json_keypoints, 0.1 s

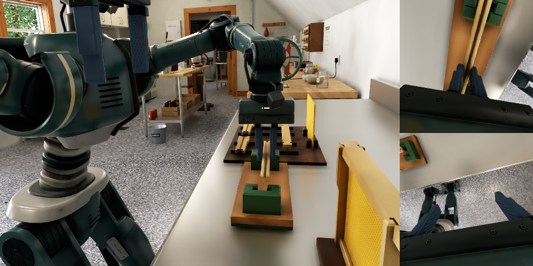R 298 -354 1206, -1 0 -100, -1 -100 0, 110. L 462 -32 994, 1 0 -100, -100 0 -1, 15. Base. Camera 478 -732 1224, -22 94 -25, 98 21 -4
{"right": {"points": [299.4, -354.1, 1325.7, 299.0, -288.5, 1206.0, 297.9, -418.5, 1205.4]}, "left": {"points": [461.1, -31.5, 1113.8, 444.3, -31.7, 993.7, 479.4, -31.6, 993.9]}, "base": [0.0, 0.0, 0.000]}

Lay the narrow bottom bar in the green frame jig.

{"right": {"points": [299.3, -354.0, 1325.7, 299.0, -288.4, 1206.0, 297.8, -418.4, 1205.4]}, "left": {"points": [460.9, -32.5, 1108.7, 448.1, -33.1, 988.6, 475.7, -33.1, 988.8]}, "base": [0.0, 0.2, 0.000]}
